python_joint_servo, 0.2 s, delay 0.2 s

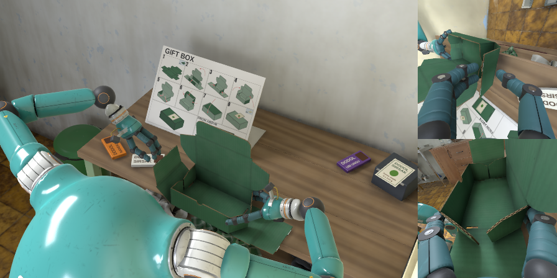R joints 49 61 -31 96 127 -62 18, 466 -131 811, -7 91 -40, 99 2 -13, 126, tips 0 -84 141, 12 68 148, -12 69 146. L joints 57 86 -29 118 118 -61 -49, 436 186 899, 4 -67 -74, -4 74 -67, 30, tips 0 24 146, 12 -23 146, -12 -23 146. Torso joints 395. Base. Camera -532 -623 2032, 65 40 -65, 52 -85 0
right.servo_j([0.849, 1.071, -0.536, 1.675, 2.219, -1.088, 0.310])
right.gripper.move(0.126)
right.move_thumb(0.000, -0.084, 0.141)
right.move_index(0.012, 0.068, 0.148)
right.move_middle(-0.012, 0.069, 0.146)
left.servo_j([0.990, 1.504, -0.515, 2.066, 2.054, -1.057, -0.847])
left.gripper.move(0.030)
left.move_thumb(0.000, 0.024, 0.146)
left.move_index(0.012, -0.023, 0.146)
left.move_middle(-0.012, -0.023, 0.146)
torso.move(0.395)
base.move(0.000, 0.000, 0.000)

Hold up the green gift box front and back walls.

right.servo_j([0.844, 1.071, -0.536, 1.680, 2.216, -1.080, 0.314])
right.gripper.move(0.120)
right.move_thumb(0.000, -0.073, 0.146)
right.move_index(0.012, 0.065, 0.149)
right.move_middle(-0.012, 0.054, 0.149)
left.servo_j([0.733, 1.376, -0.485, 1.871, 2.241, -0.981, -1.321])
left.gripper.move(0.031)
